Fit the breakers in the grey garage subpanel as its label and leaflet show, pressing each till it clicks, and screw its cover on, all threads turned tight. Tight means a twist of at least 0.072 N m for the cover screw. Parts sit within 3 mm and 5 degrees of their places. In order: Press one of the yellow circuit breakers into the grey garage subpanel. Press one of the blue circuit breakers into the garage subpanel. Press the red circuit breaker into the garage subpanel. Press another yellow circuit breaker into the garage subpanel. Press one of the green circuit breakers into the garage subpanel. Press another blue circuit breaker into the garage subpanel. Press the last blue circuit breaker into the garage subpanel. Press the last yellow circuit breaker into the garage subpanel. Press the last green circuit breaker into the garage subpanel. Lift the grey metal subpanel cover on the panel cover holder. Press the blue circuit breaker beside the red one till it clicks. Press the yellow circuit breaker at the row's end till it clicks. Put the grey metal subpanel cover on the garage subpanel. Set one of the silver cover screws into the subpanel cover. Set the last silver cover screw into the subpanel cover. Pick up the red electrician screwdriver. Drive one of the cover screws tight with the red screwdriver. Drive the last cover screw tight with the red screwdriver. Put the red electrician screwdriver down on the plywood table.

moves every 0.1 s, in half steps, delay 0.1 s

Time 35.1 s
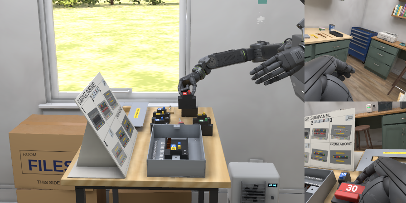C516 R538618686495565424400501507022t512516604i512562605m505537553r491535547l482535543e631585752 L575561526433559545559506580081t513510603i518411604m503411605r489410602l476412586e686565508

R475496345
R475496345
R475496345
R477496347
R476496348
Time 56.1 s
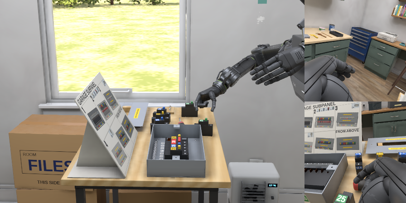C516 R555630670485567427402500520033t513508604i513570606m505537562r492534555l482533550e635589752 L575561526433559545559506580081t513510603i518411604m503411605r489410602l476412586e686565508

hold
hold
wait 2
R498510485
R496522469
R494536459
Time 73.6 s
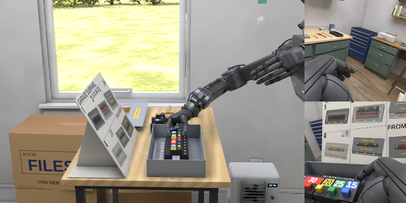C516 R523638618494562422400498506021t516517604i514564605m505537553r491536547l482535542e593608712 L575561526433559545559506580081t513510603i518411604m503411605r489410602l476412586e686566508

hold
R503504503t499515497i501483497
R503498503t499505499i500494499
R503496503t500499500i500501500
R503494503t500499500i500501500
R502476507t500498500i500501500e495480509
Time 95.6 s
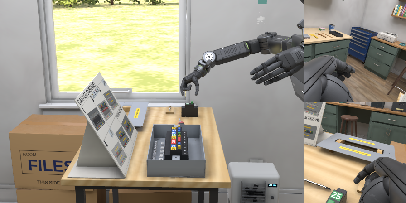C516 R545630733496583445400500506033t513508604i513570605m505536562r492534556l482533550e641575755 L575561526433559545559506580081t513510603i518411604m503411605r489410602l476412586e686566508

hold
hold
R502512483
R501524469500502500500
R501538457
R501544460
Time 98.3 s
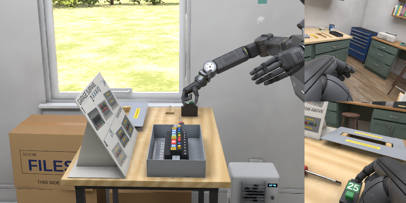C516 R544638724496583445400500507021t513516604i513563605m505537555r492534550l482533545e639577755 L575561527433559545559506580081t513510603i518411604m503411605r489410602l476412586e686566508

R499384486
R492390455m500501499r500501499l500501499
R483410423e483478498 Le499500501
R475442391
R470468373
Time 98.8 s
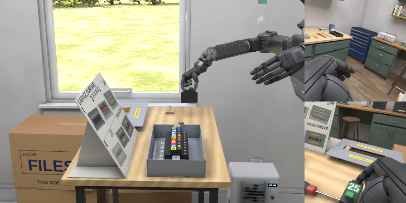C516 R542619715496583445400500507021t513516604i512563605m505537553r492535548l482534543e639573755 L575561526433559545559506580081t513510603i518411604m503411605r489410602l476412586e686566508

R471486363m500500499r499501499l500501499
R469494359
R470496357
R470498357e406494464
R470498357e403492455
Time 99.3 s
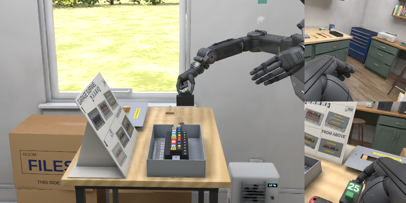C516 R536618688497584445400501507021t513516604i512563605m505537552r491536547l482535542e623572751 L575561526433559545559506580081t513510603i518411604m503411605r489410602l476412586e686565508

R470498357e398494448
R471498360e399500441
R471496360e400502431
R472498361e403504425
R472500364
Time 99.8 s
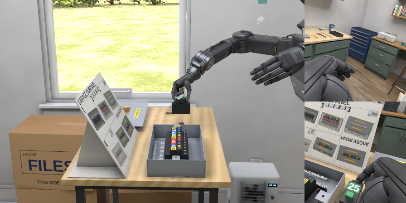C516 R529618660497584445400500506021t513516604i512563605m505537552r491536547l482535542e604571739 L575561526433559545559506580081t513510603i518411604m503411605r489410602l476412586e686566508

R474504377
R476512395
R483530420
R490550442
R496560466e477534466
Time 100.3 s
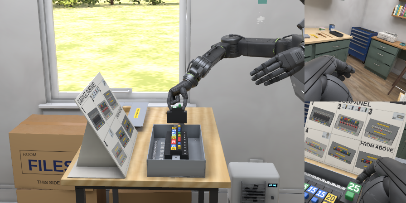C516 R525621641497584445400500506021t513516604i512563605m505537552r491536547l482535542e592574727 L575561526433559545559506580081t513510603i518411604m503411605r489410602l476412586e686566508

R498562485
R501544496t501521494
R501526501
hold
hold
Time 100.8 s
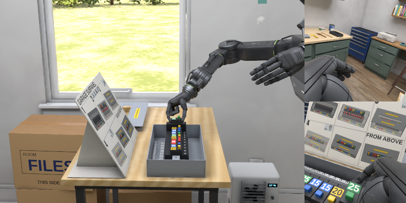C516 R524631638497583445400500507021t512516604i512563605m505537552r491536547l482535542e589580723 L575561526433559545559506580081t513510603i518411604m503411605r489410602l476412586e687566508

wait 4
R503496503
hold
hold
R502498504
hold
hold
hold
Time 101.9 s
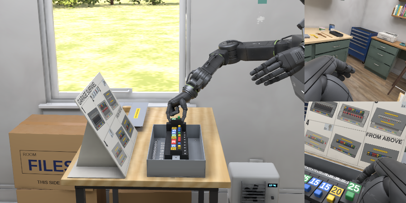C516 R524631638496583445400500507021t512516604i512563605m505537552r491536547l482535542e590580723 L575561526433559545559506580081t513510603i518411604m503411605r489410602l476412586e687566508

R504508496501500501500
R507518493501498501500
R505526491503498503500
R505528494
R503528497t500521495
R503528500
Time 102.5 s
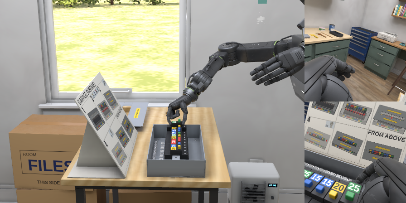C516 R524635637496584446400499506021t512516604i512563605m505537552r491536547l482535542e589583722 L575561526433559545559506580081t513510603i518411604m503411605r489410602l476412586e687566508

R503528500
R501530501
R501528501
hold
R501520501t501521495i503479495
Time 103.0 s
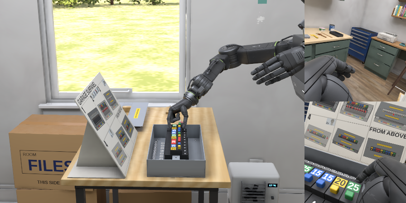C516 R524638636495584446400498506021t513516604i512563605m505537552r491536547l482535542e589585721 L575561526433559545559506580081t513510603i518411604m503411605r489410602l476412586e686566508

hold
hold
hold
R499500501500500500500
hold
hold
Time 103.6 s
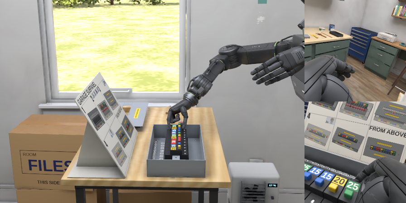C516 R524638637496584446400499505021t515516604i514563605m505537552r491536547l482535542e589585721 L575561526433559545559506580081t513510603i518411604m503411605r489410602l476412586e686566508

hold
hold
R501498501
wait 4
R501498501t502522495i502480495
hold
hold
Rt501520496i501483496
Rt500508499i500493499
Rt500499500i500501500
hold
Rt501498500i501502500
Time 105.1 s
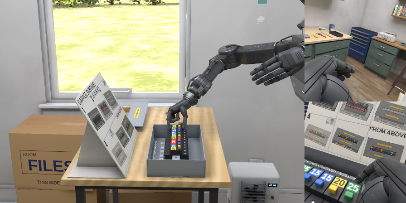C516 R524637637496584446400499505024t514514605i513564605m505537552r491536547l482535542e589585721 L575561526433559545559506580081t513510603i518411604m503411605r489410602l476412586e686566508

Rt500498500i500502500
Rt500496500i500504500
Rt499491500i500509500m500499505r500499504l500499501
Rt499487500i500514500m500500506r500499503l500498504
Rt499484500i500517500m500501506r500499506l500499503
Rt500484498i500515498m500500505l501499505
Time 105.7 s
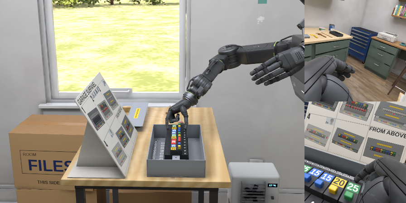C516 R524637637496584446400498506046t513500605i513579606m505537558r491534551l481533545e589585721 L575561526433559545559506580081t513510603i518411604m503411605r489410602l476412586e687566508

Ri500510498m500499504r500499504
Rm500499503r500500502l501499503
Rr500500502
Rl500500501
Rl500500501
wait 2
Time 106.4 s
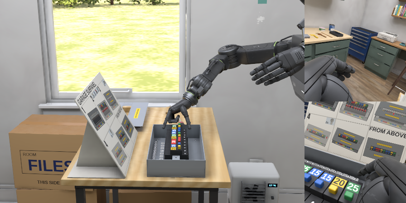C516 R524637637496584446400498506061t513489603i513589604m505536562r491534556l482532550e589585721 L575561526433559545559506580081t513510603i518411604m503411605r489410602l476412586e687566508

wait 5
R504488501
R504474501
R504450514499502499500
R500430533497502500500
R498436568492504500500
R494458602489506501500e551472568
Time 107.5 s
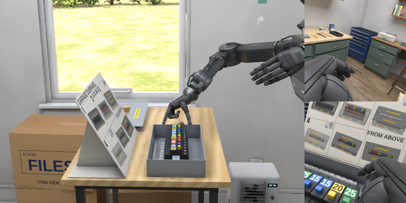C516 R524630639495583445400499506061t513489603i513589604m505536562r491534556l482532550e591580725 L575561526433559545559506580081t513510603i518411604m503411605r489410602l476412586e687566508

R492484631486510501500e565484575
R490498645483510501500e572484576
R489504652483512501500
R489506652483510501500
R489504652483510504500
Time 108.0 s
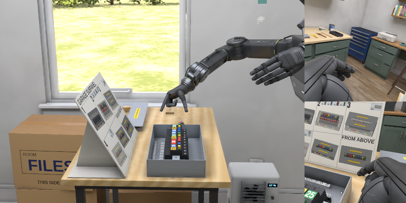C516 R522627664491578438401499513061t513489603i513589604m505536562r491534556l482532550e605577740 L575561526433559545559506580081t513510603i518411604m503411605r489410602l476412586e686566508

R489506652483512504500
R489506649483512504500
R489504644485512502500
R491504626486510501500
R494502602489508501500
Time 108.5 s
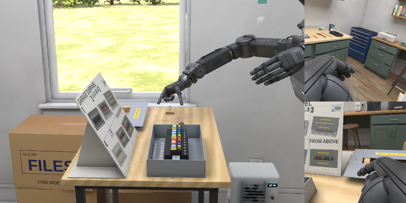C516 R519628693486570430402500520061t513489603i513589604m505536562r491534556l482532550e616579747 L575561526433559545559506580081t513510603i518411604m503411605r489410602l476412586e686567508

R496500567493504502500
R500500535496502502500
hold
hold
hold
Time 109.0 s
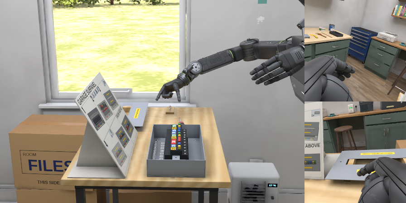C516 R519628703484567428403500522061t513489603i513589604m505536562r491534556l482532550e619582748 L575561526433559545559506580081t513510603i518411604m503411605r489410602l476412586e686566508

hold
hold
hold
R501498499
R500500497
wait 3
R503498500
L499500501e500490500
L485500508499504499500
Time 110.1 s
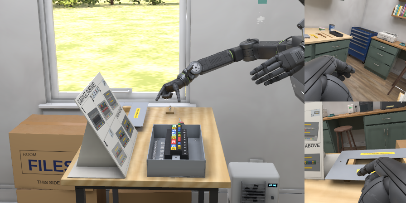C516 R518629703483567428403500523061t513489603i513589604m505536562r491534556l482532550e619582748 L575561526433559545559506580081t513510603i518411604m503411605r489410602l476412586e686566508

L461504519497508497500
L432510533497514497500e420474466
L403520553498518496500e389470456
L379534574501524496500e356476453
L364552596508528497500e328498457
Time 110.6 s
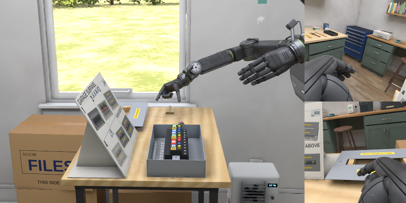C516 R519629703483567428403500523061t513489603i513589604m505536562r491534556l482532550e619581748 L566562531437561548564506576081t513510603i518411604m503410605r489410602l476412586e676562504

L358574617517530496500e307528468
L362596634527528494500e302560483
L374614645536524493500e310588504
L391624647543520491500e330616521
L413630640548514489500e355636538
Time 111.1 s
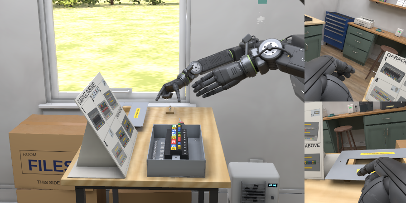C516 R518629703483567428403500523061t513489603i513589604m505536562r491534556l482532550e619581748 L539577553450557566578496563081t513510603i518411604m503410605r489410602l476412586e641568498

L435628625548508489500e388644549
L454618604546502488500e422640553
L471598582539498490500e450624552
L483574560531498490500
L493548537520498493500
